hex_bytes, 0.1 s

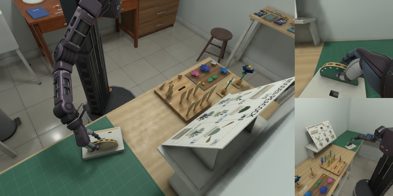R -160 724 318, 62 78 6, 16 -5 -99, 24, tips 13 20 105, 20 57 106, 5 57 105, -9 35 49, -19 35 43. Base. Camera 791, 6 78 63, 100 -8 0

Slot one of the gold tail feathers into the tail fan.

84B7EA7A78037F77EFB108008008008008008008017F27FF8007FC8198057FE815800800800
